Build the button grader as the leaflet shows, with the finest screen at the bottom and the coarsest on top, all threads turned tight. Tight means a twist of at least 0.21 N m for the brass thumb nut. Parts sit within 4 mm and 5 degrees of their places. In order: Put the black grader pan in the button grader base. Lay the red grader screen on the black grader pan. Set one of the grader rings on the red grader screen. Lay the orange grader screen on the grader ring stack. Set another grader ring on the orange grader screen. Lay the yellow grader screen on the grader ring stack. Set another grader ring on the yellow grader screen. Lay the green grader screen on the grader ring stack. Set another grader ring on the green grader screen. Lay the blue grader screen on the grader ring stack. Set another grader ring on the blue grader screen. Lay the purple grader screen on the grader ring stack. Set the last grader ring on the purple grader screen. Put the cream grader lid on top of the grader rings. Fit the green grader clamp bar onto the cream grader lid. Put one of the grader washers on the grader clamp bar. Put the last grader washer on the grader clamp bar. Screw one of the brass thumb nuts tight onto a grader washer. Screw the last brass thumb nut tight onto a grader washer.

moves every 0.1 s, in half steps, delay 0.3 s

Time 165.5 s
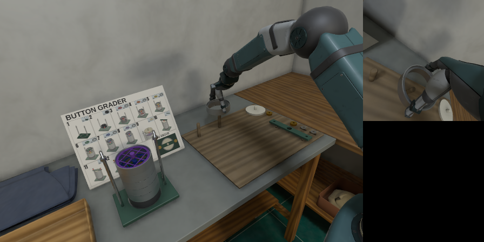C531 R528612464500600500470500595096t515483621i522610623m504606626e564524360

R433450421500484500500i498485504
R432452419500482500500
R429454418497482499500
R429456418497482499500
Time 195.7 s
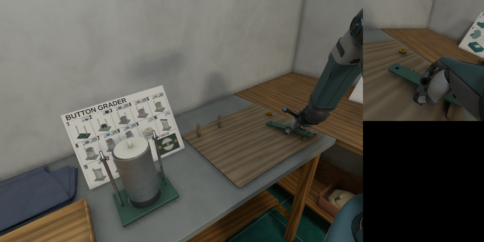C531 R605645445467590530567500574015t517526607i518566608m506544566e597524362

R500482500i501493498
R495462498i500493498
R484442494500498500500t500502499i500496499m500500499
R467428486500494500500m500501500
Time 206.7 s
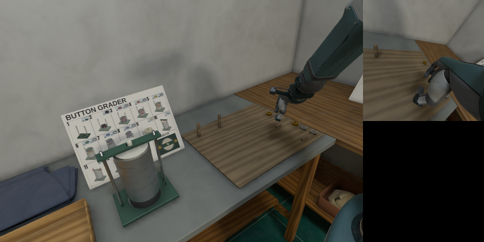C531 R583613427477597510536499593019t517524606i517571608m506544575e585501332

R606548544498514496500
R598552541498512496500
R586556533498510496500
R561554523499508498500
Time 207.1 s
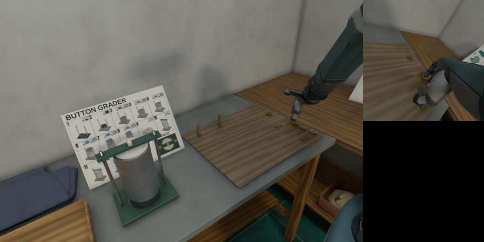C531 R604622437480597511546500589019t517524606i517571608m506544575e593508344

R534546511
R513532505
R504516500
R502506499
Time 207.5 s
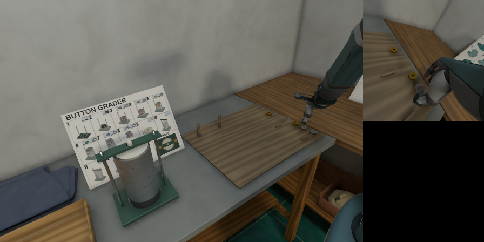C531 R621633444482598510553501585019t517524606i517571608m506544575e600517354

hold
hold
hold
R502514504
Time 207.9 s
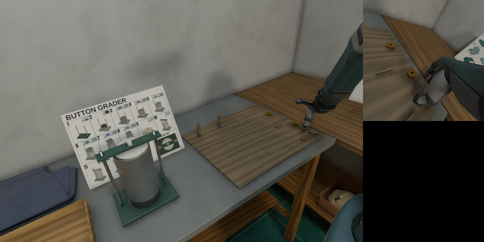C531 R622637444483598510553500584019t517524606i517571608m506544575e602520357

R504530505
R503538503t500502499i500498499m500500499
R500534500t500502500i500497500m500500499
R500520500t500502500i500498500
Rt500504499i500497499m500500497
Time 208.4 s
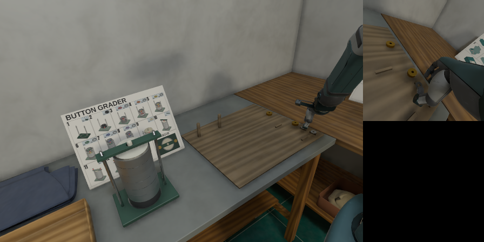C531 R623640445483598511554500584019t517524606i517571608m506544575e602522359

Rt499500500i500499500m500500501
Rt500501500i500497500m500500499
Rt500502501i500496501m500500502
Rt501503501
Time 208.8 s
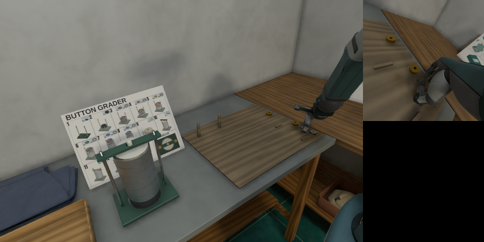C531 R623645445483598511554500584015t517526606i517568607m506544573e603525361

Rt501504500i501495500
Ri501495500
Rt500503500i501495500
Rt500499499i500499499
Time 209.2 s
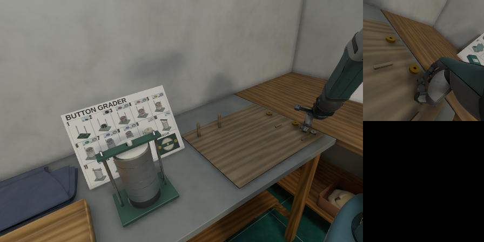C531 R623645445483598511554500584011t517528606i518564608m506544574e603525361

Rt500502498i500498498m500500498
Rt500504497i500496497m500500497
Rt500504498m500500497
Rt500504498i501495498m500500497
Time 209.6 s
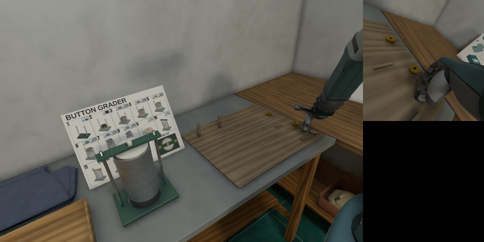C531 R623644445483598511554500584008t518529607i518561608m506544574e603525361

Ri501494498m500500497
Rm500500497
R500498500m500500497
R497482499
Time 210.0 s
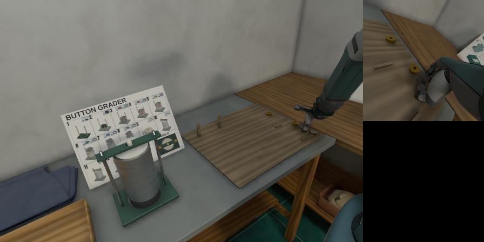C531 R623645445483598511554500584008t518531606i518562607m506544571e603525361

R492460497m500500497
R474438488500496500500
R452426478500492500500t500503498m500500497
R429426471500488500500
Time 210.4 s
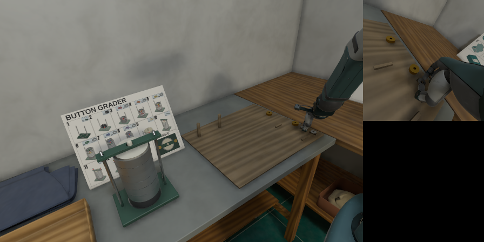C531 R623643445483598511554500584008t518531606i518562608m506544567e603524360

R418434465500486500500
R408442463500484500500m500501499
R405446460498482501500
R402450459498482501500
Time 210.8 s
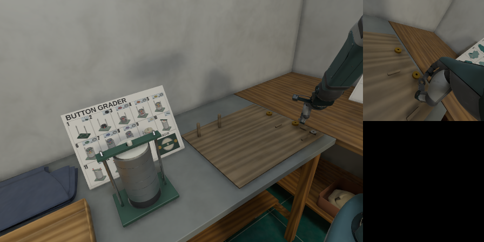C531 R614629441482598510549500587008t518531606i518562608m506544564e597514351

R400454460498480501500
R398458459500478500500
R396460460500478500500
R395462458498478501500
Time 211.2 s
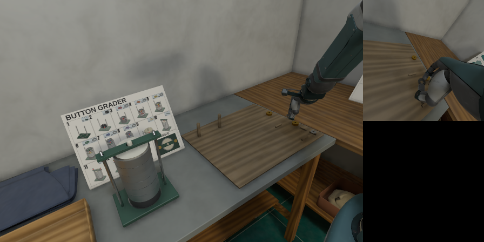C531 R596618432482598508538500592008t518531606i518562608m506545563e589505339

R395462458498476501500
R393464459500476500500
R392466457498476501500
R392466457498474501500
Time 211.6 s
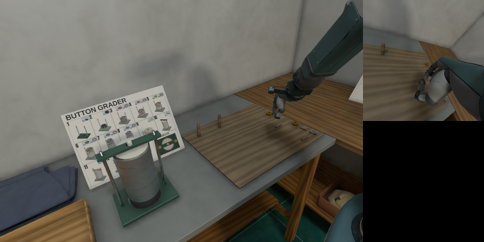C531 R576609423481598505524500597008t518531606i518562608m506545563e583499327

R392466457498474501500
R391466455501474502500
R390468456501474502500
R390470456498472501500
